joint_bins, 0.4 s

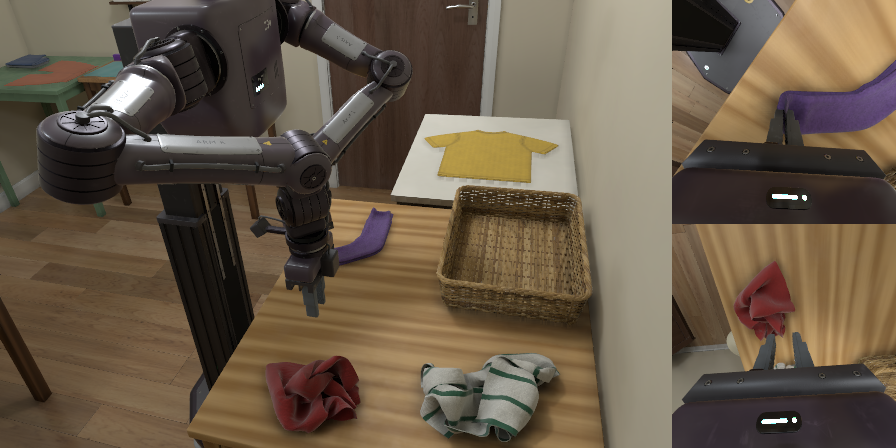R joints 101 81 -120 128 -73 -10 -46, 325 -323 191, 0 1 -100, 0 100 1, 24. L joints 65 0 -127 108 -68 -39 -32, 189 22 26, 9 7 -99, 80 59 12, 3. Torso joints 816. Base. Camera 621 -984 820, -29 79 -54, 95 30 -8

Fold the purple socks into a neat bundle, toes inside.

128 128 128 128 128 128 128 55 146 166 145 164 121 136 164 0 128 128 128 128
